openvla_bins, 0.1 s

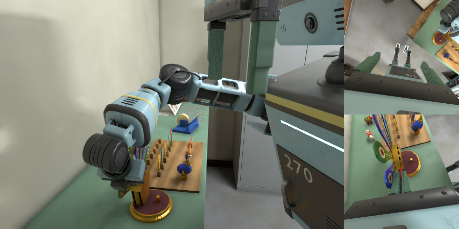R -111 192 654, 13 54 83, 98 4 -18, 3. L 80 -51 304, 1 96 29, -20 -28 94, 110. Base. Camera 525, -1 -96 -28

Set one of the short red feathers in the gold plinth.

129 129 129 128 128 128 0 128 128 128 128 128 128 255 128 128 128
